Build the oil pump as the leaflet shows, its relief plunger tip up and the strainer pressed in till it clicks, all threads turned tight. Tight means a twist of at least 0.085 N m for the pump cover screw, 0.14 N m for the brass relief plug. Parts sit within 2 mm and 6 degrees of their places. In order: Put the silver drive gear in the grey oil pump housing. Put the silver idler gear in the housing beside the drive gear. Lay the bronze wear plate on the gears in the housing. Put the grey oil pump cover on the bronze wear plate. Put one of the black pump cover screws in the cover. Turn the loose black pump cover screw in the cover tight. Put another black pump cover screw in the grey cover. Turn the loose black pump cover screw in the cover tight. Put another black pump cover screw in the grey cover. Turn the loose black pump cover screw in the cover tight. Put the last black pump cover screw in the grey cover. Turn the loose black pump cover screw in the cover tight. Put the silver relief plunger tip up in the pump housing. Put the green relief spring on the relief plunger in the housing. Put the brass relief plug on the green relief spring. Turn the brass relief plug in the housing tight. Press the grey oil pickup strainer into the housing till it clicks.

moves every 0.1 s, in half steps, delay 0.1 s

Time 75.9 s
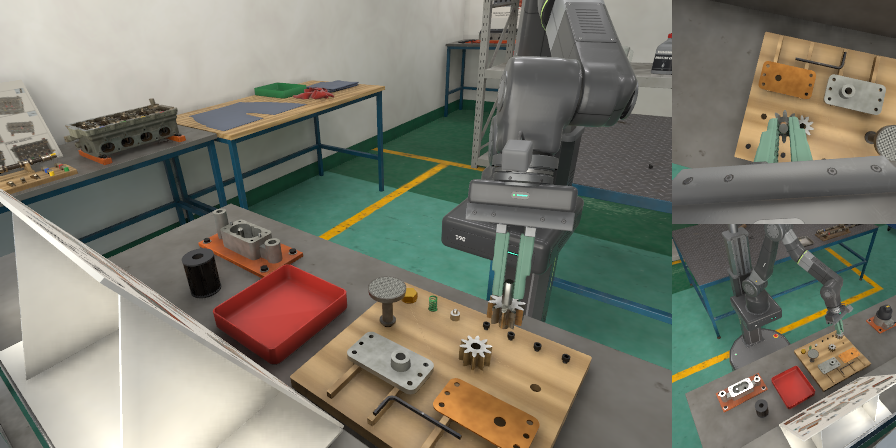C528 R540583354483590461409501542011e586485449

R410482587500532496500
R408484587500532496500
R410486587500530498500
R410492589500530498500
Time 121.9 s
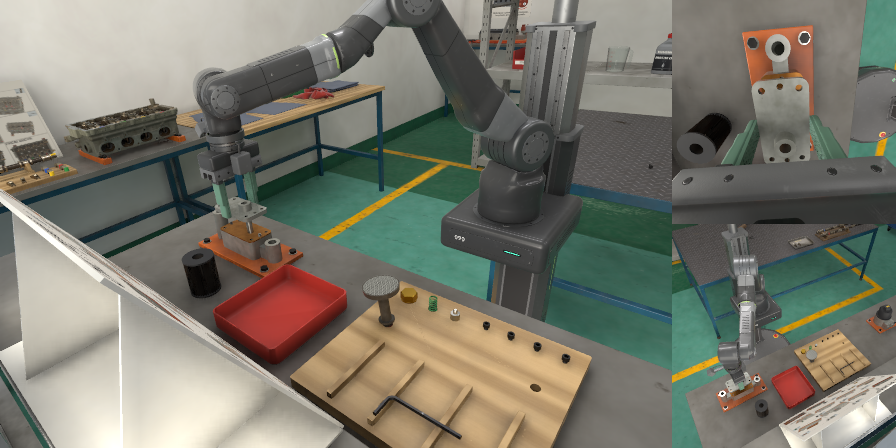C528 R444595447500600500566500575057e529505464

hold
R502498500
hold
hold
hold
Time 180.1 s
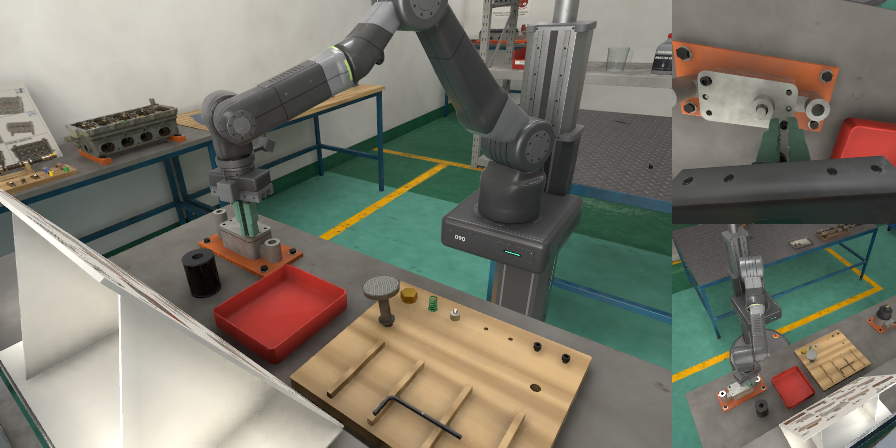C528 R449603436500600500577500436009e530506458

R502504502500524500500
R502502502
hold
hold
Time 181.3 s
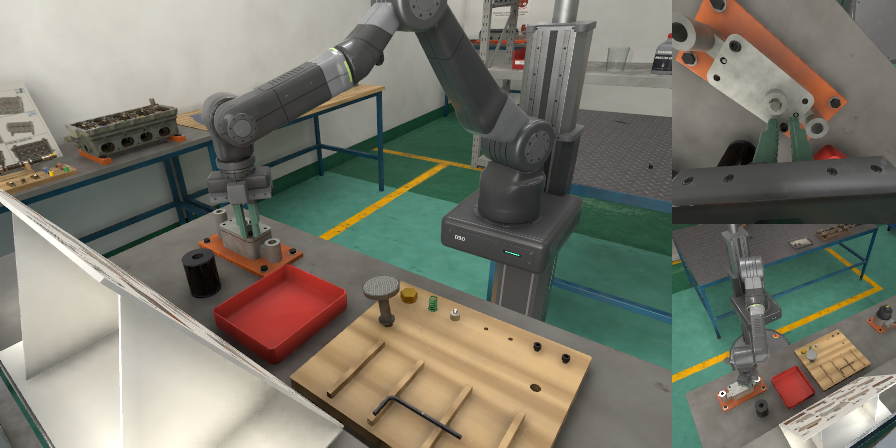C528 R449604436501600500597499526013e530506458

R502498500500382500500
R502498500498382500500
R502498502498382500500
R504498502500382500500
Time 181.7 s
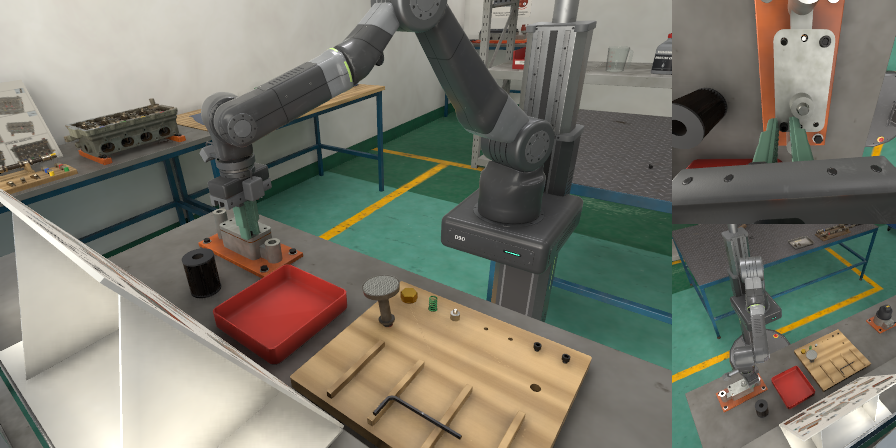C528 R449604436500600500540500592013e530506458

R504498500500382500500
R502498500500382500500
R502498500500382500500
R502498500500382500500
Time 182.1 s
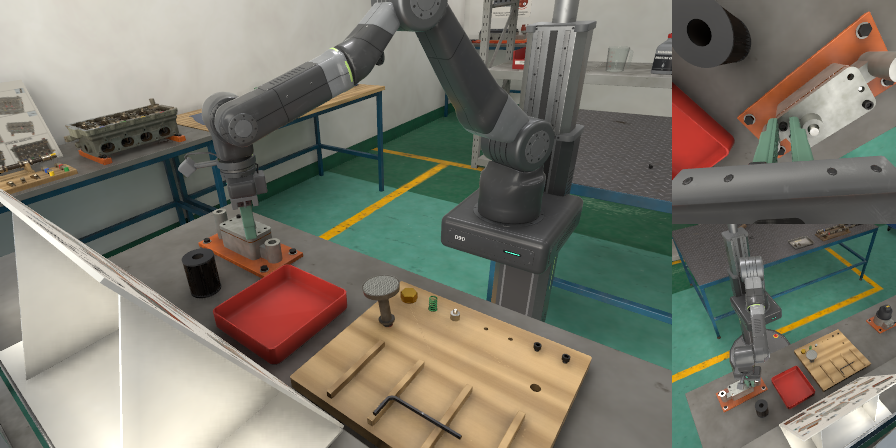C528 R449604436500600500464500593013e530506458

R502498500500382500500
R502498500498382500500
R502498500498382500500
R502498502500382500500
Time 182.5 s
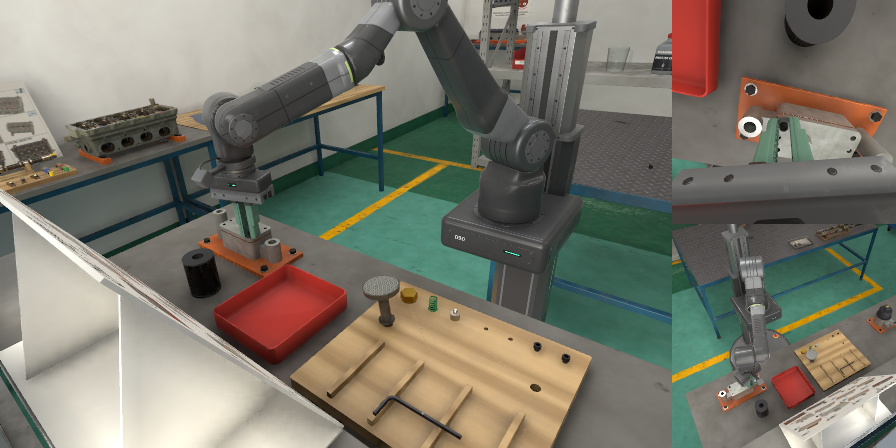C528 R449604436500600500402500519013e530506458

R502498502500382500500
R504498500498382500500
R504498500498382500500
R502498500500382500500
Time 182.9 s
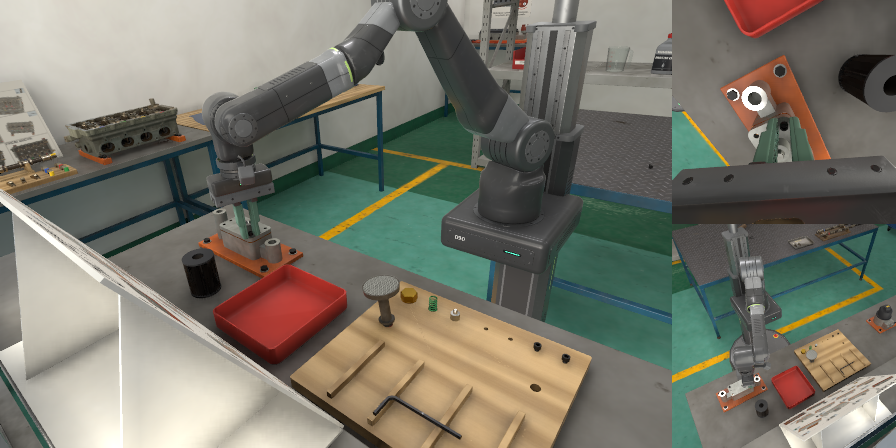C528 R449604436500600500424500435013e530506458

R502498500500382502500
R502498500498382500500
R502498500498390500487
R502498500500432500500
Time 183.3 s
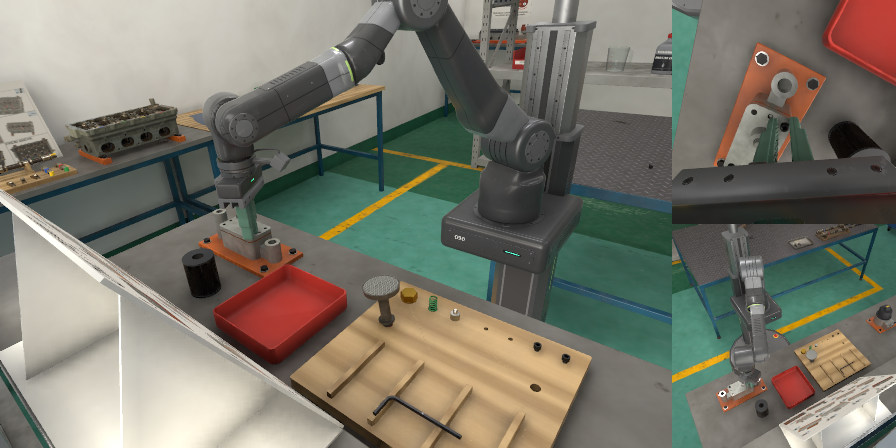C528 R449604436500600499502499400013e530506458

R504498500500476500500
hold
hold
hold
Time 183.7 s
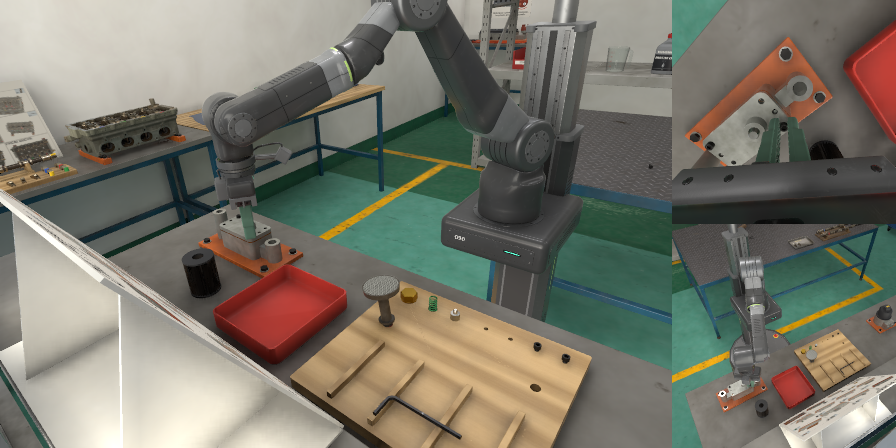C528 R449604436500600499523499403009e530506458

R502498502500550500500
R502498502500600500500
R502498502502616502500
R502496502502618500500
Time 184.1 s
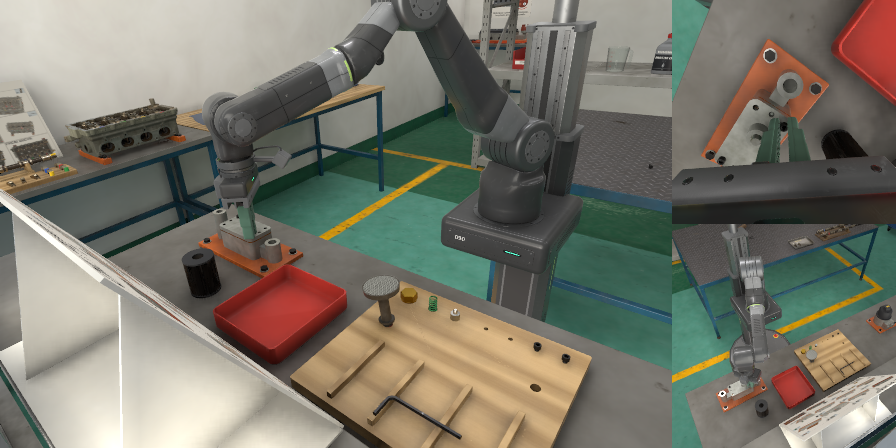C528 R449604436500600499475499403009e530506458

R502496502500618500500
R502496502502618500500
R502496502502618500500
R502496502502618502500
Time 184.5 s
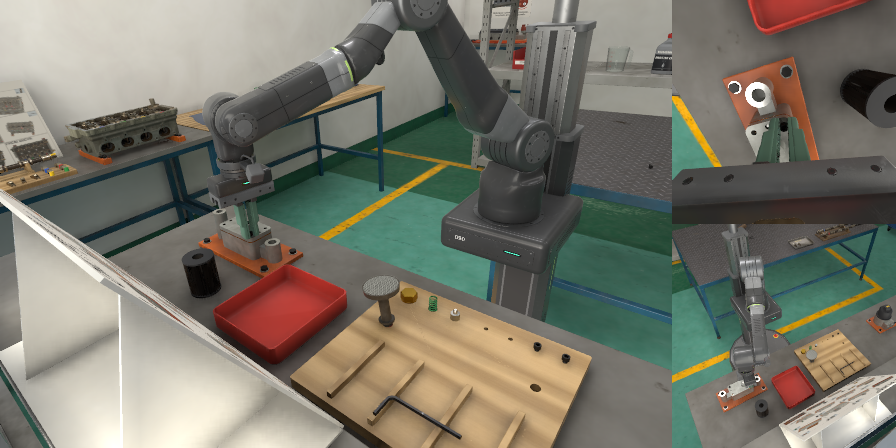C528 R449604436500600500409500459009e530506458

R502496502502618502500
R502496502500618500500
R502494502500618500500
R502494502502618500500
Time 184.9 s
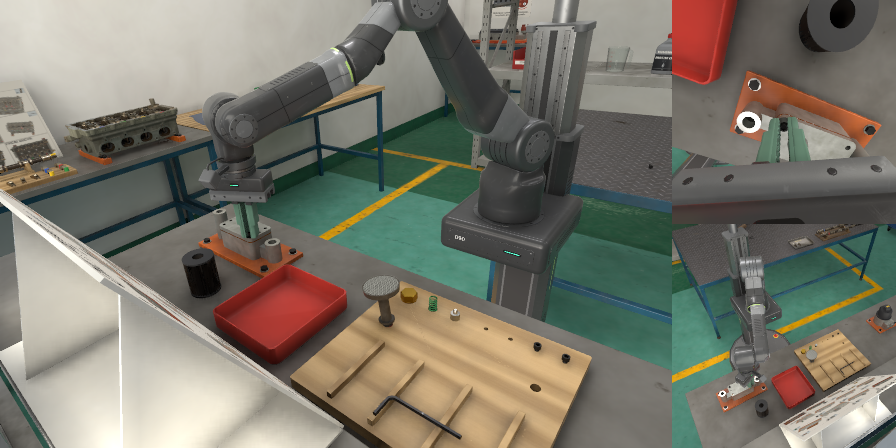C528 R449604436500600500411500546009e530506458

R502494502502618500500
R502494502502618500500
R502494502502618502500
R502494502502620502500
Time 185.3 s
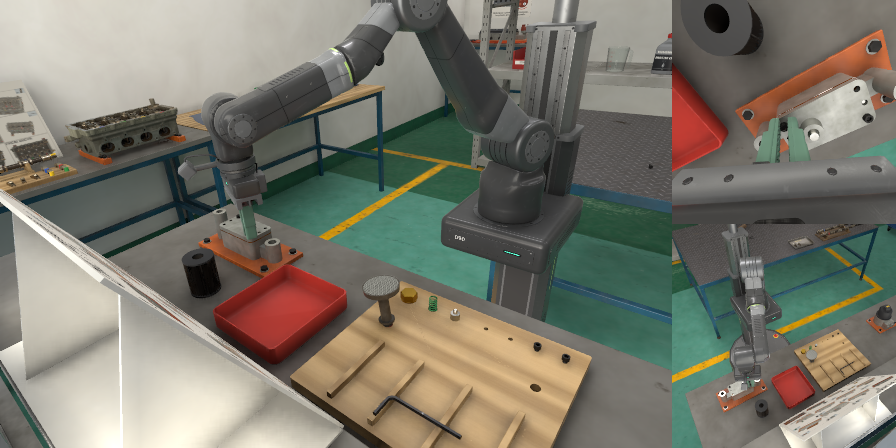C528 R449604436501600500480500598009e530506458

R502494502500620500500
R502494502500618500500
R502494502502618500500
R502494502502618500500
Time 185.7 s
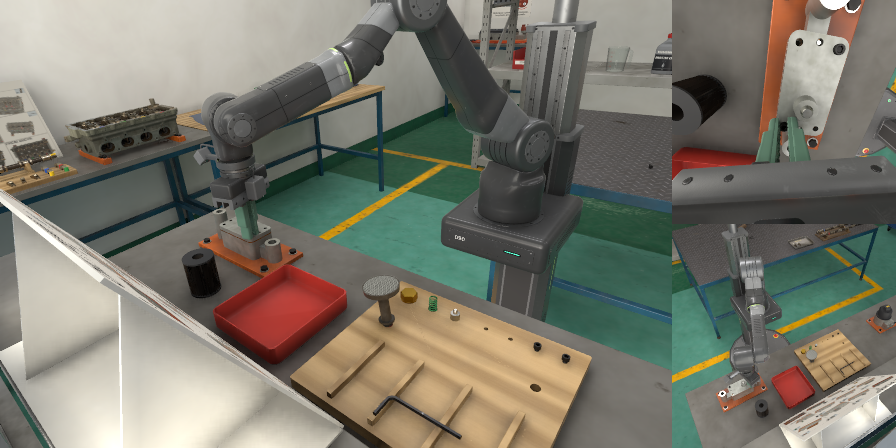C528 R449604436501600500564500576009e530506458

R502492502502618500500
R502492502502618502500
R502492502502618502500
R502492502500618502500
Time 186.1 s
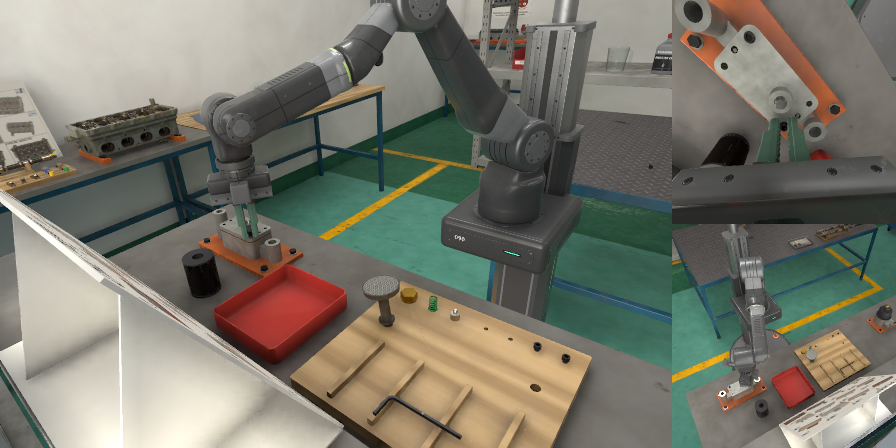C528 R449604435501600500600499497009e530506458

R502492502500618500500
R502492502502610500510
R502492502502570500504
hold
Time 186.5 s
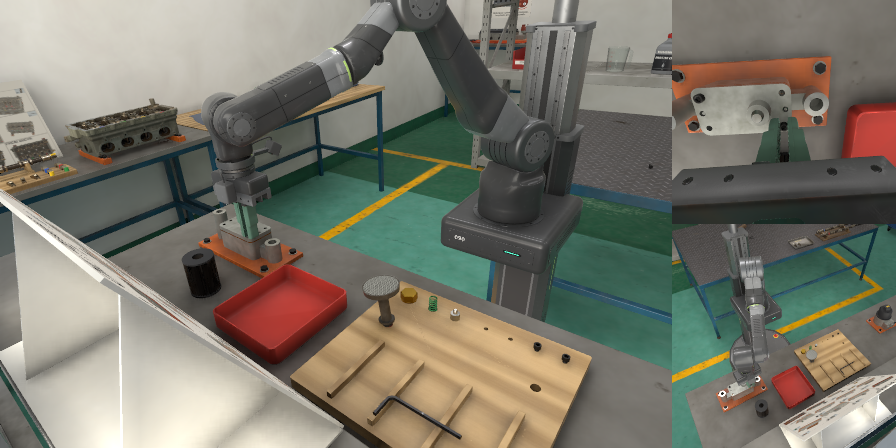C528 R449604435501600499566499425009e530506458

hold
R504494502500492502500
R504500500500450500500
R504500500500404500500
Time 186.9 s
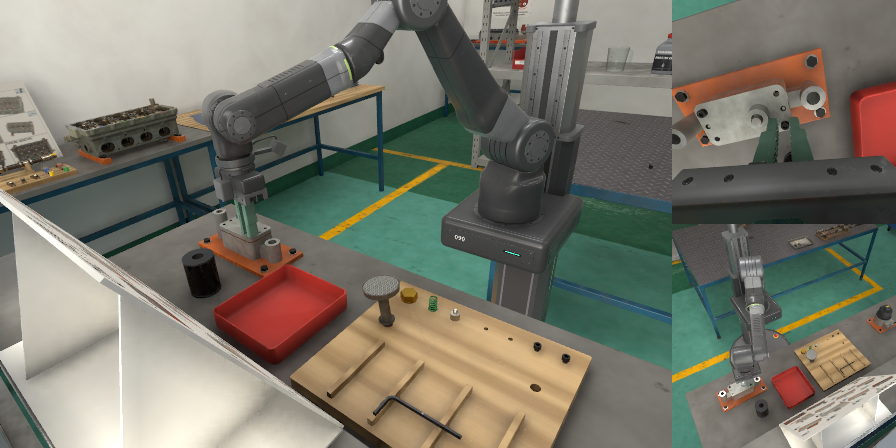C528 R449603436500600499568499426013e530506458

R502500500500386500500
R502498500500382500500
R502498500498382500500
R504498500498382500500
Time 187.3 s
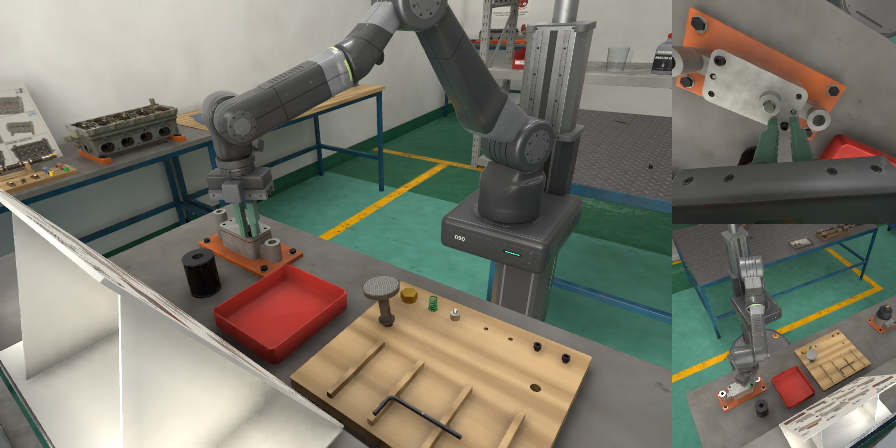C528 R449603436500600500600500503013e530506458

R504498502500382500500
R502498500500382500500
R502498500500382500500
R502498502500382500500
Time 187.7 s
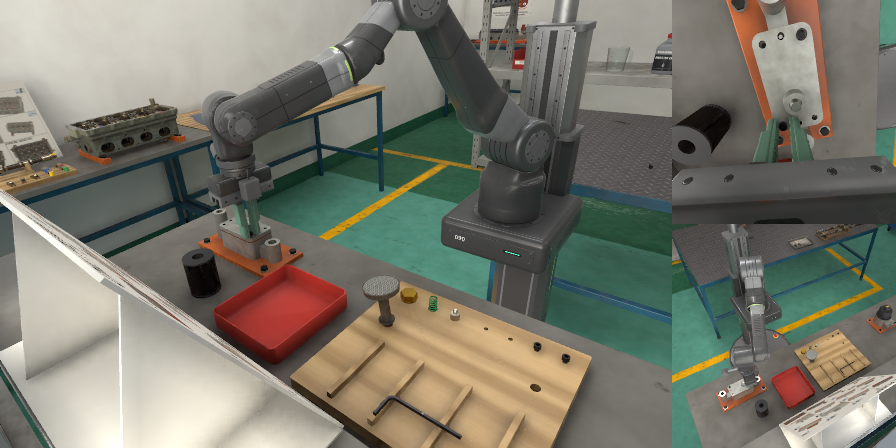C528 R449603436500600500560500580013e530506458

R504498502500382500500
R502498500500382498500
R502496500500382498500
R502498500498382500500
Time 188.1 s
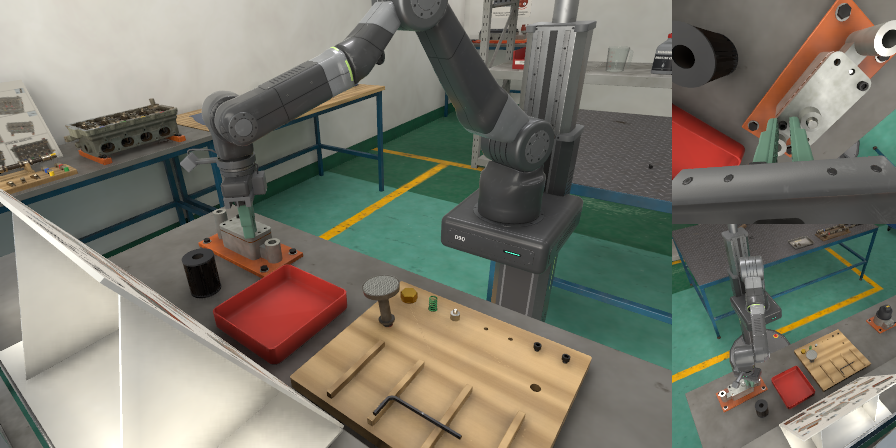C528 R449603436500600501475499597013e530506458

R504498500498382500500
R504498500500382500500
R502498500500382500500
R502498502500382500500
